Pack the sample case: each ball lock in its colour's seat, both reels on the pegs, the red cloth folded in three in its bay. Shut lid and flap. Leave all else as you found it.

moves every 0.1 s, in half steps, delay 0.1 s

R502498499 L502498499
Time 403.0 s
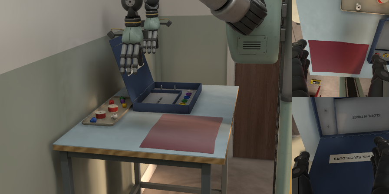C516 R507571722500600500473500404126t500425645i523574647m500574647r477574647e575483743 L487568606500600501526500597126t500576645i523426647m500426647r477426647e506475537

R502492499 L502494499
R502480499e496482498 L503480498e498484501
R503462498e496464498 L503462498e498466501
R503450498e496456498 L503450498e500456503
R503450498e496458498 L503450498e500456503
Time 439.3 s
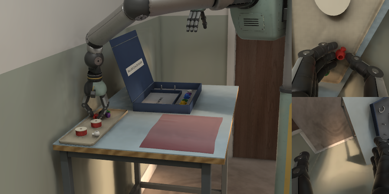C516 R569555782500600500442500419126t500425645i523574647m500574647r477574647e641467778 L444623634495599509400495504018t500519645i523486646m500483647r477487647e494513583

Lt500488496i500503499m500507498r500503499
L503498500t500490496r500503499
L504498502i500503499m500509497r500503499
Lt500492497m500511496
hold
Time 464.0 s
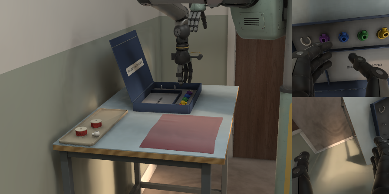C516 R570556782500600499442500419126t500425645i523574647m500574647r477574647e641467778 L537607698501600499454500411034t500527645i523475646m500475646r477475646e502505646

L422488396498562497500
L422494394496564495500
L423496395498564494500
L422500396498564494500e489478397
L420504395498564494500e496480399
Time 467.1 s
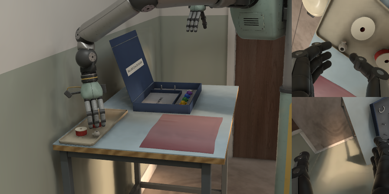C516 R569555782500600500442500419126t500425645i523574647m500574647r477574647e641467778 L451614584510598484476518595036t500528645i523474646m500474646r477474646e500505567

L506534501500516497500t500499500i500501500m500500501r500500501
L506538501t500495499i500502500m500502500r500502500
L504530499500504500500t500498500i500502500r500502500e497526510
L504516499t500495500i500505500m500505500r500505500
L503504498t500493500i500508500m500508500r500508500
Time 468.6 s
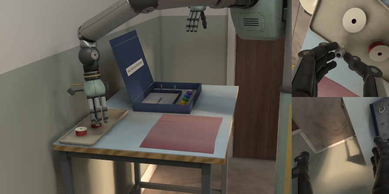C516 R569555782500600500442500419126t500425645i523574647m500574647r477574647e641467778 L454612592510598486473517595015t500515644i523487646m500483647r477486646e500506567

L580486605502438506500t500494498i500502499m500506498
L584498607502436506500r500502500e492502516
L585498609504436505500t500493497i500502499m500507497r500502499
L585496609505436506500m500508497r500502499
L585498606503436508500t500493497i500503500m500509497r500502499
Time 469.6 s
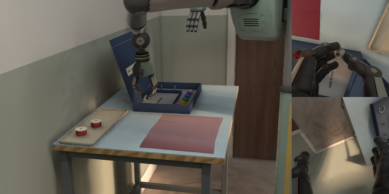C516 R569555782500600500442500419126t500425645i523574647m500574647r477574647e641467778 L498608651505600500401505510013t500513643i523490645m500483647r477490645e495509581

L582498606506436498500e489524593
L582498606506434495500e494522596
L582498606506434495500
L582496606506436495500
L584496607508436494500e516510613
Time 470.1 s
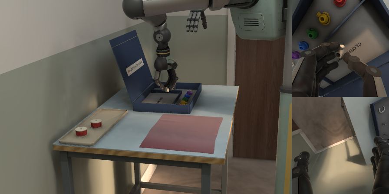C516 R569555782500600500442500419126t500425645i523574647m500574647r477574647e641467778 L520608682504600509413508452013t500513644i523490646m500483647r477490645e492515608

L581498604506436495500e522498615
L578498604508436497500e534510614
L582498606508436497500e544518614
L579500601506438495500e554504614
L565512582506448495500e550502592
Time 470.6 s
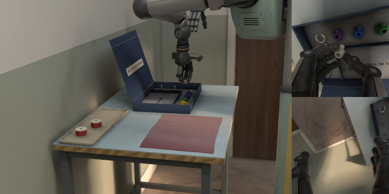C516 R569556782500600500442500419126t500425645i523574647m500574647r477574647e641467778 L542608712501599516456515412013t500513644i523490646m500483647r477490645e500518639

L547528560506462498500
L526542528504478499500
L509544508
L500528497
hold
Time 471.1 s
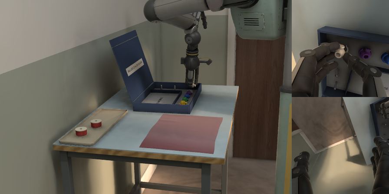C516 R569555782500600500442500419126t500425645i523574647m500574647r477574647e641467778 L551617723498598519479518404013t500513644i523490646m500483647r477490645e510523655

hold
hold
Li500503499m500511497r500501500
hold
L499498496
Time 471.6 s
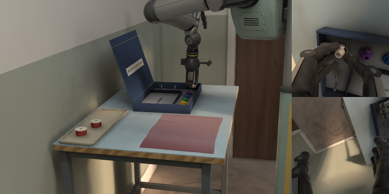C516 R569555782500600500442500419126t500425645i523574647m500574647r477574647e641467778 L551618723498598519478518404013t500513644i523490646m500483647r477490645e510524655

L498498494
hold
hold
hold
L494504499
L490510503
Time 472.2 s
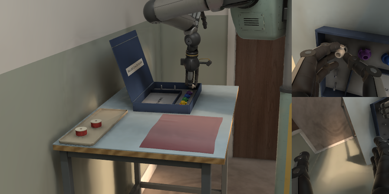C516 R569555782500600500442500419126t500425645i523574647m500574647r477574647e641467778 L550618723498598519478519404013t500514644i523490645m500483647r477491645e510524654

L491510502
L497506500t500494498i500502499m500508497r500501500
L502506499t500498499i500501500m500503499r500501500
L502506499t500501500i500499500m500499500r500499500
L500504497
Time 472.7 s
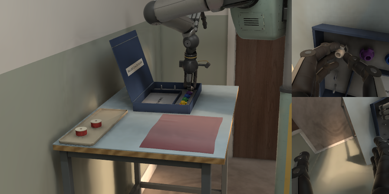C516 R569555782500600500442500419126t500425645i523574647m500574647r477574647e641467778 L549621724498598519478518404014t500514644i523490646m500483647r477491645e510525654

Lt500501500i500499500m500499500r500498500
Lt500501500i500498500m500499500r500498500
Lt500503500i500497500m500497500r500496500
Li500497500
Lt500503500i500495500m500499499r500495501
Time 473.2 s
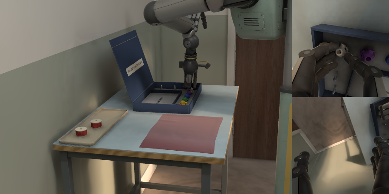C516 R569555782500600500442500419126t500425645i523574647m500574647r477574647e641467778 L549621724498598519478518404018t500516644i523487646m500480648r477488645e510526654

Lt500503500m500501499r500495501
Li500496501m500503500r500496502
Lt500503500i500496501m500500499r500495501
Li500496501m500499500
L501480494
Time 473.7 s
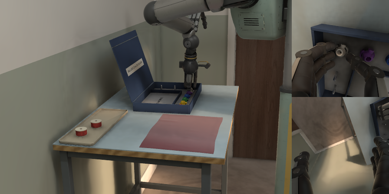C516 R569555782500600500442500419126t500425645i523574647m500574647r477574647e641467778 L549621724498598519478518404021t500520644i523482646m500481647r477482646e510526654

L501456487t500502500m500499500
L487442465498504501500t500505500i500496500m500496500r500496500
L467438438497512502500t500508500i500493500m500493500r500492500e459454451
L444456417497518502500t500510500i500490500m500490500r500490500e449458423
L431482402496522501500t500512500i500488500m500489500r500488500e449472403
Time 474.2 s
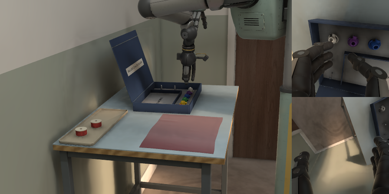C516 R569555782500600499442499419126t500425645i523574647m500574647r477574647e641467778 L544608714498598519472517405032t500526645i523476647m500476647r477476646e504518648

L426500398494522502500t500512500i500488500m500488500r500488500e456486396
L424502400494522502500t500511500i500490500m500490500r500490500e464484393
L426502398494524502500
L427500400495524504500
L426500398495524504500
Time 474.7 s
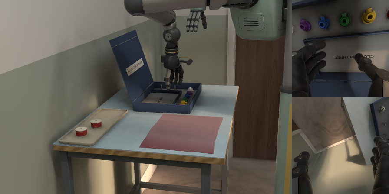C516 R569555782500600499442500419126t500425645i523574647m500574647r477574647e641467778 L523608687499599514452512413060t500539645i523462647m500462647r477462646e493513619

L426500398494522502500
L422502401494522502500e504482398
L420502405495524504500e511482403
L417500410495524504500e515484412
L411500412494524502500
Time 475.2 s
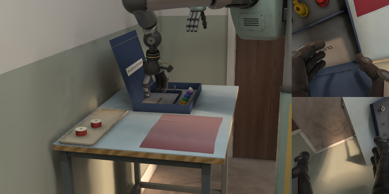C516 R569555782500600500442500419126t500425645i523574647m500574647r477574647e641467778 L502609660500599510434507425062t500541645i523461647m500461647r477461646e493509588

L409502416496524501500
L408502419496524501500
L407502417494524502500
L407500417494524502500e509490476
L407500417494524502500e505490484
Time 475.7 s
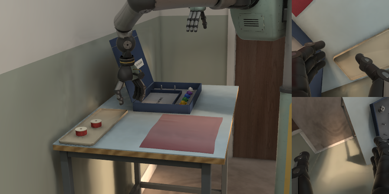C516 R569555782500600500442500419126t500425645i523574647m500574647r477574647e641468778 L476610636501600505419504442062t500541645i523461647m500461647r477461646e498507571

L407500420495524504500e501494492
L409500420497524502500e500498497
L414500424496522501500e494498512
L431500436494518502500e490498517
L453498455497514502500
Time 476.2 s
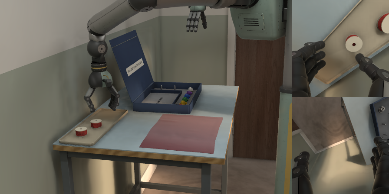C516 R569555782500600500442500419126t500425645i523574647m500574647r477574647e641467778 L451610614501600502408502460062t500541645i523461647m500461647r477461646e500505568

L472496476
L493498490498502501500
hold
hold
hold
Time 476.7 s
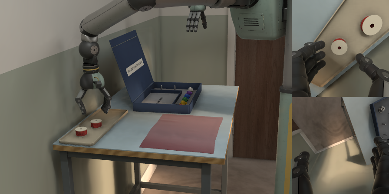C516 R569555782500600500442500419126t500425645i523574647m500574647r477574647e641467778 L446610609501600500406501465062t500541645i523461647m500461647r477461646e499505569

hold
hold
L504498502
hold
L504498502
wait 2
